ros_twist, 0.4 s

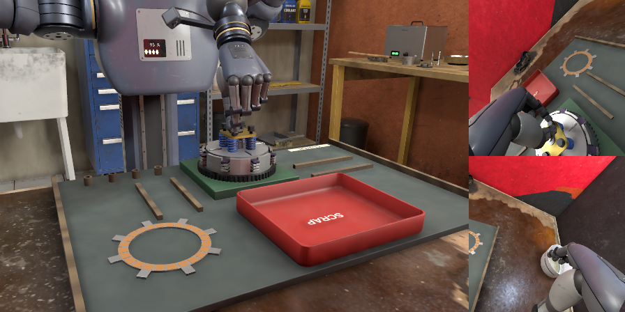R 461 -346 297, 0 0 -100, 92 -39 0, 96, tips 15 -12 123, 21 106 124, 4 106 125, -13 107 122, -28 104 102. L 468 25 110, 0 0 -100, -99 11 0, 0, tips 17 -36 124, 16 -56 125, 7 -45 63, -10 -43 56, -22 -42 51. Camera 1061 -232 268, -87 38 -31, 40 92 2

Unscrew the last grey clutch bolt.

right_twist: {linear: {x: 0.000, y: 0.000, z: 0.000}, angular: {x: 0.00, y: 0.00, z: 0.00}}
right_gripper: {position: 0.096}
right_thumb: {thumb_x: 0.000, thumb_y: 0.000, thumb_z: 0.000}
right_index: {index_x: 0.000, index_y: 0.000, index_z: 0.000}
right_middle: {middle_x: 0.000, middle_y: 0.000, middle_z: 0.000}
right_ring: {ring_x: 0.000, ring_y: 0.000, ring_z: 0.000}
right_little: {little_x: 0.000, little_y: 0.000, little_z: 0.000}
left_twist: {linear: {x: 0.000, y: 0.001, z: -0.001}, angular: {x: 0.00, y: 0.00, z: 0.00}}
left_gripper: {position: 0.005}
left_thumb: {thumb_x: 0.000, thumb_y: 0.025, thumb_z: 0.005}
left_index: {index_x: -0.004, index_y: -0.024, index_z: 0.006}
left_middle: {middle_x: 0.000, middle_y: 0.000, middle_z: 0.000}
left_ring: {ring_x: 0.000, ring_y: 0.000, ring_z: 0.000}
left_little: {little_x: 0.000, little_y: 0.000, little_z: 0.000}
